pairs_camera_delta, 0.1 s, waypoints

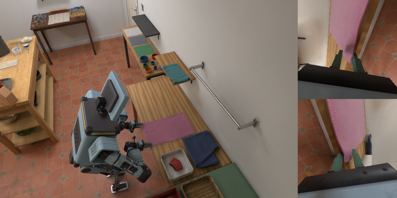R 2 426 1766, 87 4 49, 36 -73 -58, 30. L -77 265 1918, 87 3 49, -36 73 59, 30. Base. Camera 2349, -4 -68 -73

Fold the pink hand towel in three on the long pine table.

R: position x=-5 y=-1 z=-4 rotation rx=-0.4 ry=-0.5 rz=+0.5 grip=-11 | L: position x=-5 y=-1 z=-3 rotation rx=-0.2 ry=-0.5 rz=+0.4 grip=-11 | base forward=+0 left=+0 turn_left=+0.0
